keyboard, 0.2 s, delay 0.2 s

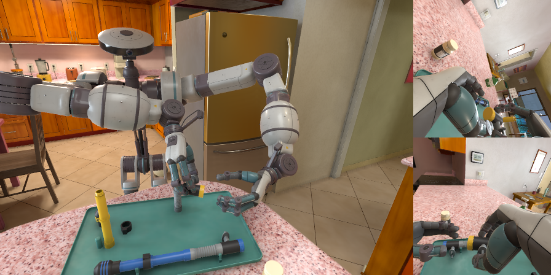R -38 394 585, 39 90 -20, -21 -13 -97, 46, tips 22 24 153, 30 86 155, 5 94 154. L 58 405 574, -100 -2 -2, -1 -32 95, 64, tips 21 -16 153, 30 -100 155, 6 -101 154. Camera 585, 1 38 93, 100 -2 0

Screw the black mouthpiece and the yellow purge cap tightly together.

R> x15 L> a14 f3 s3 i1 e2 j2
